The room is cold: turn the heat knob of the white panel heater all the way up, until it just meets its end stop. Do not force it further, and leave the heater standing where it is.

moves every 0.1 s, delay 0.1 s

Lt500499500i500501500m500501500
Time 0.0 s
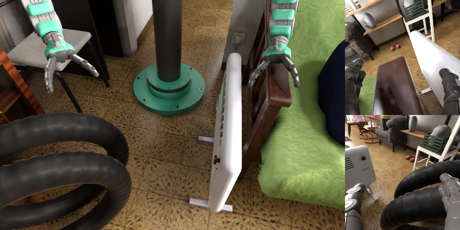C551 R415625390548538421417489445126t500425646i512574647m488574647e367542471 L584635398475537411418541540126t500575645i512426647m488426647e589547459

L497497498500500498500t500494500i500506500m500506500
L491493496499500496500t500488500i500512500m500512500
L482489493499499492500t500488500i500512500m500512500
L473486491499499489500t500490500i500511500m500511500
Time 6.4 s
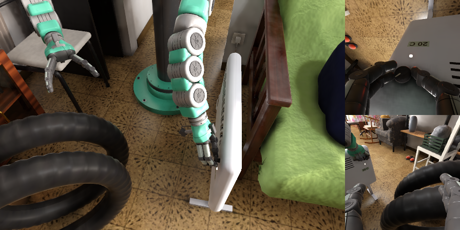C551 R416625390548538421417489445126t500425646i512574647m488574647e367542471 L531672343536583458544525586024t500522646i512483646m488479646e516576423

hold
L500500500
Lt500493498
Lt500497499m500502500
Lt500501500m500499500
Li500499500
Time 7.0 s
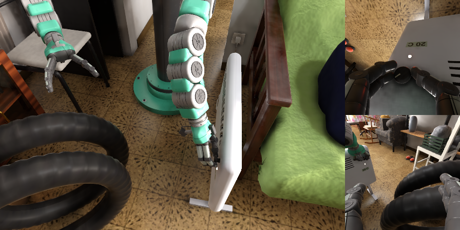C551 R415625390548538421417489445126t500425646i512574647m488574647e367542471 L531672344536584460544523587024t500522646i512483646m488479646e516578423

L500500500499500500500t500501500i500498500m500498500
L501500500498500500500t500502500i500496500m500497500
L501500501497499500500t500504500i500495500m500495500
L501500501494499501500t500506500i500492501m500495500
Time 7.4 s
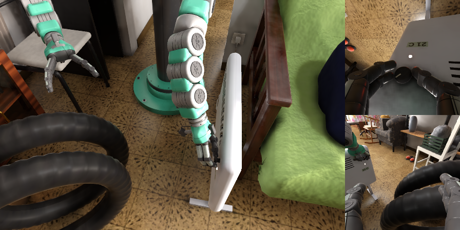C551 R415625390548538421417489445126t500425646i512574647m488574647e367542471 L531672343536583458544524586028t500525646i512481646m488477647e516577423

L501500500490499502500i500493501
L501501501488499503500t500502500
L501501502487499503500i500497500m500499500
L500500502487499503500e491499508
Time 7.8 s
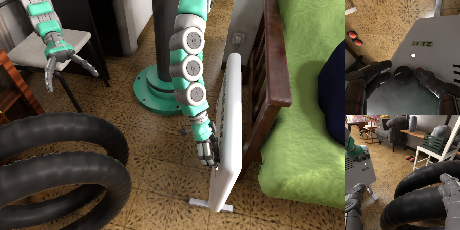C551 R415625390548538421417489444126t500425646i512574647m488574647e367542471 L531672343535578448542537583040t500530646i512473647m488472647e515574425

L499501502487499504500e490503510
L500501501488499504500e491507511
L500502502488499503500e492511512
L501501501486499503500e493515513
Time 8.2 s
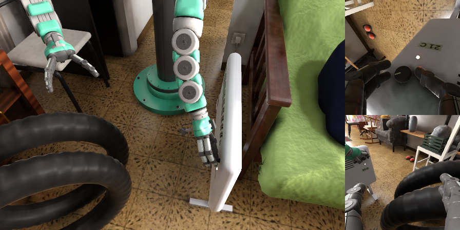C551 R415625390548538421417489444126t500425646i512574647m488574647e367542471 L531672344532568434539554575040t500530646i512472646m488472647e511575428

L500501501485499504500e494517513
L499500500484499504500
L498501500483499504500
L499501500482499505500
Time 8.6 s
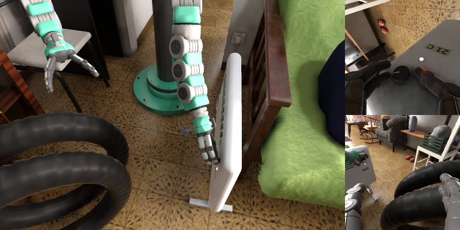C551 R415625390548538421417489445126t500425646i512574647m488574647e367543471 L531673344529555422535570562041t500530646i512472646m488472647e509582433

L500502500481500505500
L499502500482500505500t500494499i500505500m500506500
L500502501485500504500i500510500m500510500
L499500501489500503500t500494500i500506500m500505500
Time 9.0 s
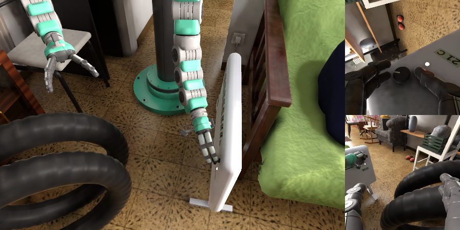C551 R415625390548538421417489445126t500425646i512574647m488574647e367542471 L531673344527536410529586543039t500529646i512472646m488473647e510592436

Lt500495500i500505500m500505500
Lt500496500i500503500m500499500
Lt500499500i500501500m500502500
Lt500497498i500502499m500504498
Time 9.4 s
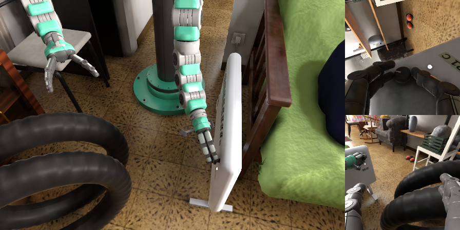C551 R415625390548538421417489445126t500425646i512574647m488574647e367542471 L531673344526528407526590534026t500523646i512480646m488478647e510597438

hold
Lt500495499i500503500m500505499
Lt500495499i500502500
L500500500502500499500
L500499499507500498500m500505499
L501498499512500496500i500501500m500506499
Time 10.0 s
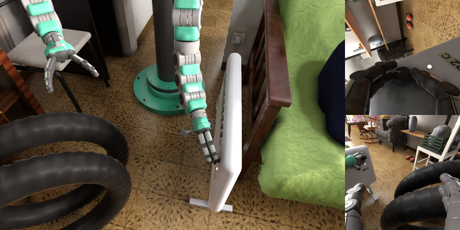C551 R415625390548538421417489445126t500425646i512574647m488574647e367542471 L531673344526528408527590535023t500522645i512483646m488479647e510597438

L501498499516500495500t500495499
L501498498518500495500i500502499m500507498
L501497498519500495500m500508498
L501497499519500495500
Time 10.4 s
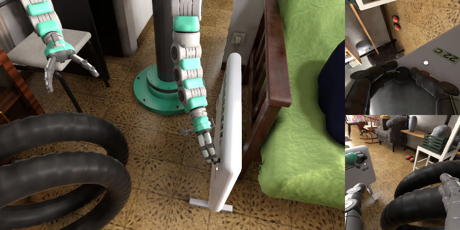C551 R415625390548538421417489445126t500425646i512574647m488574647e367542471 L531673344528545415532578553022t500521645i512484646m488478647e509587435

L501498498517501496500
L501498498515501496500t500494498
L501498498514501496500
L501498498513501497500
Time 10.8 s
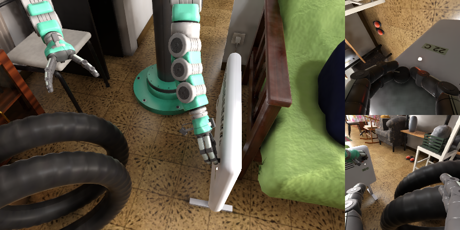C551 R416625390548538421417489445126t500425646i512574647m488574647e367542471 L531673344531563429538561570022t500521645i512485645m488478647e508578432

R500500500 L502498498513501497500
L502498498514501497500
L502499498514501497500
L501499497514501496500
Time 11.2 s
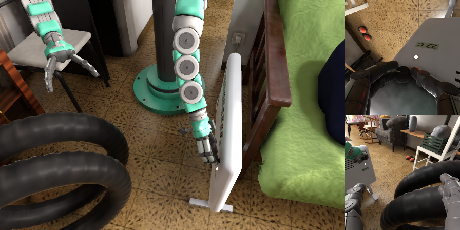C551 R415625390548538421417489445126t500425646i512574647m488574647e367542471 L531672344534574442541544580022t500522645i512485645m488479647e512573426

R500500500 L501499498515501496500
L500499499513502497500
L500500499508502499500
hold
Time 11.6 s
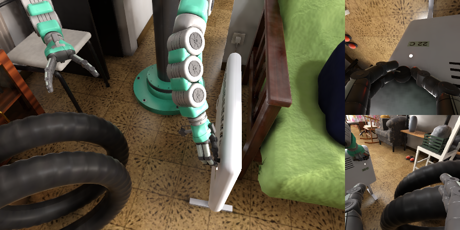C551 R415625390548538421417489445126t500425646i512574647m488574647e367542471 L531672344537583457544525586022t500522645i512485645m488479647e516577423

hold
Lt500494499
R500500500 L500500500t500497499m500503499
Lt500500499m500499500
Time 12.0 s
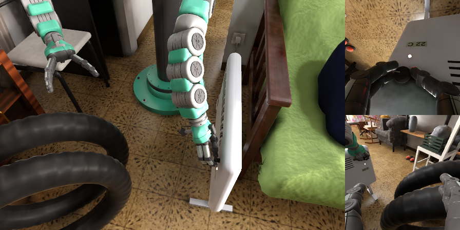C551 R415625390548538421417489445126t500425646i512574647m488574647e367542471 L531672344536584459544523587022t500522645i512485645m488479647e516578423

Lt500501500i500499500
L501501499499500500500t500502500i500498500m500498500
L501501500498500500500t500502500i500497500m500498500
L500500500497500501500t500503500i500496500m500497500
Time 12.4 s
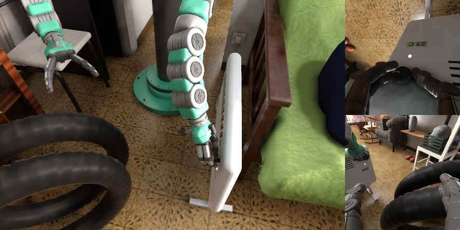C551 R415625390548538421417489445126t500425646i512574647m488574647e367542471 L531672344536583458544524586026t500524645i512484645m488477647e516577423

L500499500494499501500t500506500i500490501m500494500
L501499500490499502500t500505500i500490501
L500501502488499503500i500492501m500497499
L501501502486499504500i500495501
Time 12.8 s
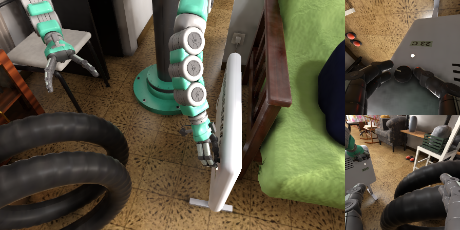C551 R415625390548538421417489445126t500425646i512574647m488574647e367543471 L531672343535579449543535584038t500529645i512475646m488472647e515574424

L500500501486499504500
L499502503488499504500
L500502502488499503500
L501502502487499503500e498510507
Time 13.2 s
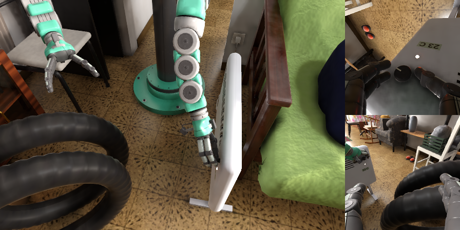C551 R416625390548538421418489444126t500425646i512574647m488574647e367543471 L531672344532569435539552576040t500529645i512472647m488472646e513574427

L499501500486499504500t500497500i500504500m500503500e500511506
L498501500488500504500t500491500i500510500m500509500
L499500499491500503500t500499500i500502500m500501500
L499500499495500501500t500500501i500501500m500500501
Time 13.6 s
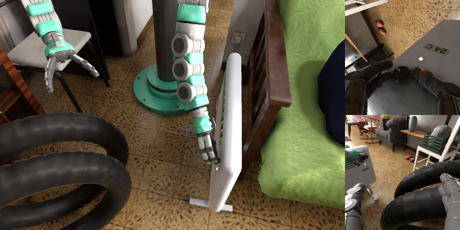C551 R416625390548538421417489445126t500425646i512574647m488574647e367543471 L531673344529558424536567565031t500525645i512477647m488476646e514578430

Lt500497500i500504500m500504500
Lm500505500
Lt500495500m500506500
Lt500499500i500501500m500501500
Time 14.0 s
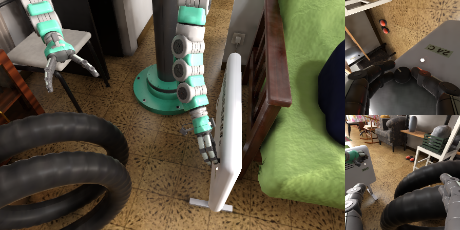C551 R415625390548538421417489445126t500425646i512574647m488574647e367543471 L531673344529556422536569563027t500523646i512480647m488478647e514579430

Lt500496499i500502499m500503499
Lt500494498i500503499m500505498
L501500500501500500500
L501499500505500499500t500493498i500504499m500506498
L501499500509500497500m500507498
L501499499512500497500
